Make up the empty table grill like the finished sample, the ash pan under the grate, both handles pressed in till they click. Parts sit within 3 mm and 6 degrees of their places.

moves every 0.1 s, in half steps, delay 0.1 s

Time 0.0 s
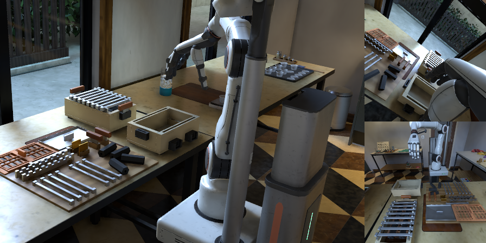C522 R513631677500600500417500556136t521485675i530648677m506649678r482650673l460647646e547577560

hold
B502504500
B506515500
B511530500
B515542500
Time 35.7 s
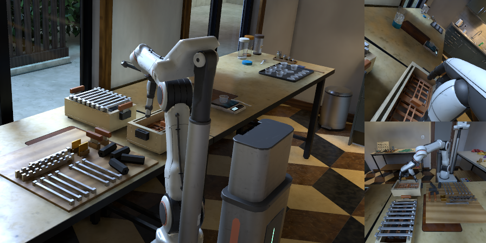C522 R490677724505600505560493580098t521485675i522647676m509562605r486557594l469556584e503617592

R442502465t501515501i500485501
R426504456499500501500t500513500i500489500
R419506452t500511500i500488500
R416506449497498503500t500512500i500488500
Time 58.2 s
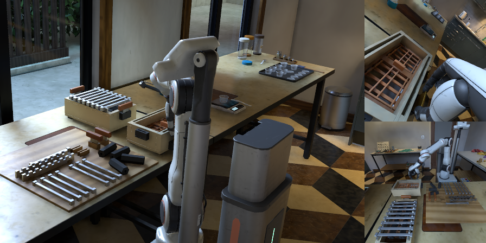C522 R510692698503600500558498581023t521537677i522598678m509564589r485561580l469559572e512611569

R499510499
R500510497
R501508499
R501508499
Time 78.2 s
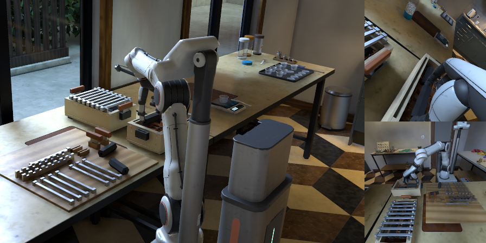C522 R481687721499600493559506581056t521514677i522618678m509564589r486560579l469559572e500621598

R501526499
R501522499
R501516499
R500510497
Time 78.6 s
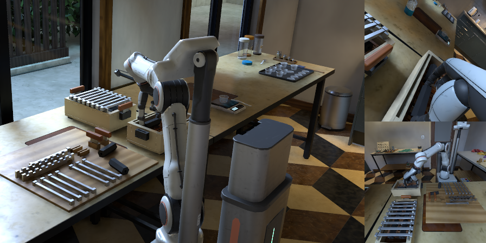C522 R481692721499600493559506581056t521514677i522618678m509564589r486560579l469559572e500621598

R500504497
hold
hold
Rt500508500i500492500
R501500499t500499500i500499500
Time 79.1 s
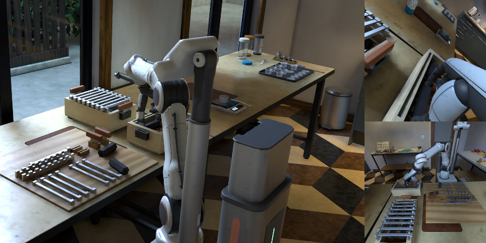C522 R481694721499600493559506581056t521514677i521618678m509564589r486560579l469559572e500621598

Ri500501500
R501498499t500499500i500502500
Rt500498500i500502500
R501496499t500497500i500503500
R501492499
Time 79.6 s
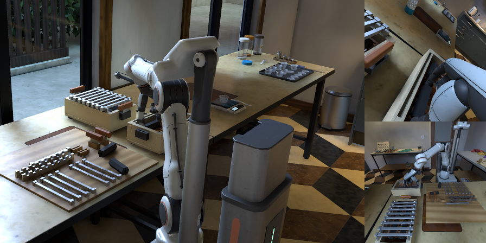C522 R481694721499600493559506581059t521511677i521620678m509564589r486560579l469559572e500621598

R501486499t500497500
R500468500
R499452499t500498500
R497444494t500501500m500499504r500499502l500499502
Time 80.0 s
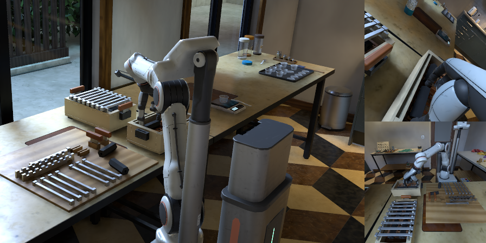C522 R481689721499600493559506581063t521509677i521622678m509564589r486560579l469559572e500621598

R494444489501498499500m500498509r500496505l502496504
R478454474501496499500m500497511r500498509l501499506
R460466455503494500500m500499510r500499506l501499504
R445480438503494500500m500500507r500500503l500501506
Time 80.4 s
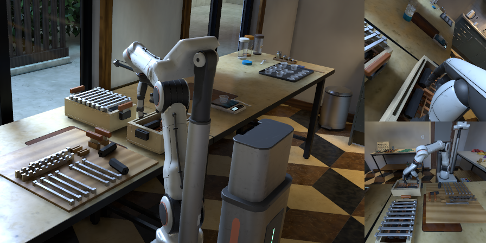C522 R477679718499600494557505582061t521510677i521622678m509561599r486557586l469557577e500618593

R436488427503492500500r500500503
R432498426503492500500m500501503
R431506425503492500500r500500503l500500502
R434516425503492500500r500500503
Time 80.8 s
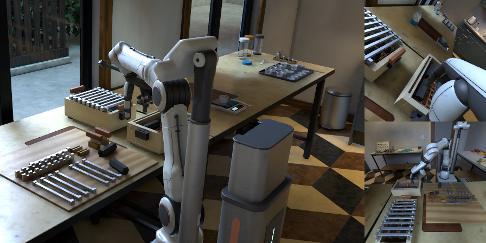C522 R463677703500600498553502585061t521510677i521622678m509562605r486557590l469557582e500614582

R435522426503492500500r500500503l501499501
R437532430503492500500l501499501
R441542434501492501500
R453552445500492500500r500500501l501499501
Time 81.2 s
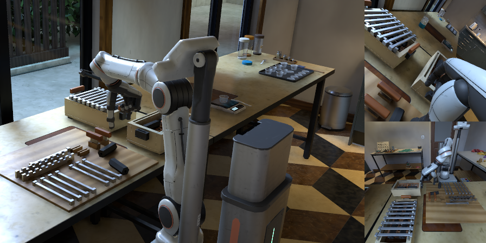C522 R448683687501600501547498588061t521510677i521622678m509562606r486557593l470556584e501612574

R465556459500494500500
R479554475
R492542488
R498520496
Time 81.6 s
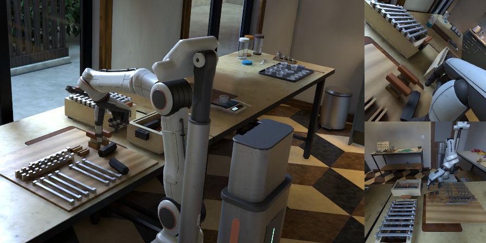C522 R441695680502600502544497590061t521510677i521622678m509562606r486557594l470556585e500612573

hold
hold
R503498500
hold
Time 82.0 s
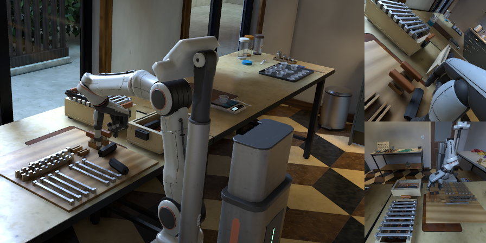C522 R441697680501600502544498590061t521510677i521622678m509562606r486557594l470555585e500612573

hold
R501516499t500498500i500503500
R501534499
R501538499
